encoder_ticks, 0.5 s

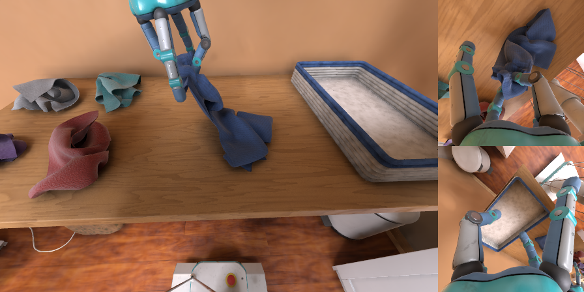R joints 51 95 -39 120 103 -93 -50, 356 -411 232, 1 0 -100, -1 100 0, 47, tips 0 -30 123, 92 0 112, 0 30 123, -96 0 109. L joints 67 32 -57 102 -103 92 -12, 419 52 124, 0 -19 -98, 0 -98 19, 2, tips 0 10 122, 75 0 122, 0 -6 123, -75 0 122. Torso joints 511. Base. Head 0 48. Camera 155 0 233, 67 0 -74, 0 -100 0
2632,3128,1606,3414,3216,985,1483,47,0,-30,123,92,0,112,0,30,123,-96,0,109,2809,2409,1395,3208,878,3089,1910,2,0,10,122,75,0,122,0,-6,123,-75,0,122,511,0,0,2048,2048,2594

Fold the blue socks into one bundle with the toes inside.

2632,3128,1606,3414,3216,985,1483,47,0,-30,123,96,0,108,0,30,123,-96,0,109,2841,2383,1434,3205,919,3083,1905,0,0,-21,95,76,0,122,0,35,74,-76,0,122,511,0,0,2048,2049,2594
